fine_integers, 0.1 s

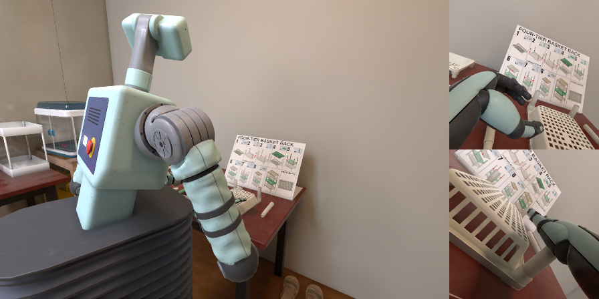R 437 -29 623, 48 4 -87, 87 7 48, 25, tips 47 87 63, 23 121 82, 4 129 86. L 438 176 717, 60 -73 -32, -79 -59 -14, 37, tips 12 -15 105, 20 -63 106, 6 -64 106. Base. Camera -116 -624 1109, 63 74 -24, 77 -64 2
43692,-2863,62267,18703,20171,5222,2504,4690,8708,6285,2253,12053,8162,368,12892,8554,43795,17554,71684,19627,-11092,15153,3662,1238,-1450,10461,1979,-6340,10570,572,-6405,10593,0,0,0

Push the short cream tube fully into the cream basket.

43794,-2974,61165,18659,20120,5257,2540,4653,8657,6351,2222,12025,8204,368,12896,8549,43917,17560,71680,19635,-11089,15136,3694,1243,-1459,10462,1983,-6344,10568,568,-6409,10590,-4,1,0
